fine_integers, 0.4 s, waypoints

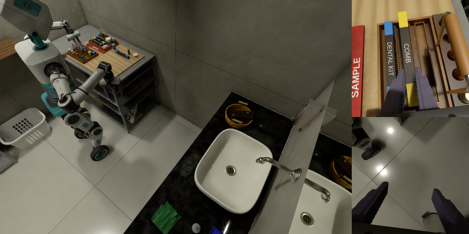R 278 -470 1033, 0 0 -100, 74 -67 0, 87. L 438 492 883, 10 -54 -84, -98 -19 1, 18. Base. Camera -34 -1420 2007, 42 43 -80, 73 -68 1
27780,-47026,103311,-28697,-12681,-5,8650,43827,49237,88287,20844,-17197,6115,1844,0,0,0

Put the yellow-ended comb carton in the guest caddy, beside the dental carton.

27787,-47025,103308,-28697,-12680,-1,8650,43818,49319,87337,21168,-17502,5690,1693,-2,1,2
